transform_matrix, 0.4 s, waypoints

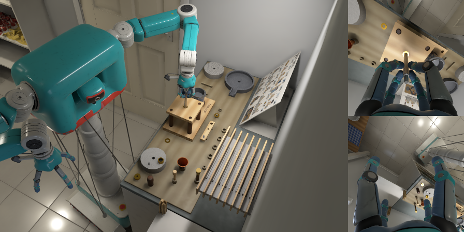R 328 -360 372, 0 0 -100, 0 100 0, 126, tips 0 -73 123, 72 0 123, 0 72 123, -72 0 123. L 378 314 238, 0 1 -100, -99 12 0, 15, tips 0 15 122, 14 0 122, 0 -14 122, -14 0 123. Base. Camera 952 -543 1279, -39 52 -76, 79 61 1
right matrix: -1.000 -0.001 -0.005 0.328 -0.001 1.000 0.001 -0.360 0.005 0.001 -1.000 0.372; gripper: 0.126; thumb: 0.000 -0.073 0.123; index: 0.072 0.000 0.123; middle: 0.000 0.072 0.123; ring: -0.072 0.000 0.123
left matrix: -0.117 -0.993 -0.001 0.378 -0.993 0.117 0.008 0.314 -0.008 0.002 -1.000 0.238; gripper: 0.015; thumb: 0.000 0.015 0.122; index: 0.014 0.000 0.122; middle: 0.000 -0.014 0.122; ring: -0.014 0.000 0.123
base: 0.000 0.000 0.000

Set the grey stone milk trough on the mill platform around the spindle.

right matrix: -1.000 -0.001 -0.001 0.328 -0.001 1.000 0.001 -0.360 0.001 0.001 -1.000 0.372
left matrix: -0.119 -0.993 0.003 0.378 -0.993 0.119 0.004 0.314 -0.004 -0.002 -1.000 0.239; gripper: 0.021; thumb: 0.000 0.018 0.123; index: 0.017 0.000 0.123; middle: 0.000 -0.017 0.123; ring: -0.018 0.000 0.123
base: 0.000 0.000 -0.001
